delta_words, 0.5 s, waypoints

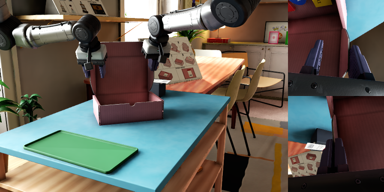R 34 154 1090, -16 89 43, -93 0 -36, 2. L -176 167 1010, 5 90 44, -99 0 12, 45. Base. Camera 341, 0 25 97, 100 0 0

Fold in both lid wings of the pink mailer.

R left 2 down 6 near 12 tipaway 5 cw 5 tipleft 2 close 2 L left 10 down 4 near 14 tipnear 1 cw 53 tipleft 1 close 1 B500500500
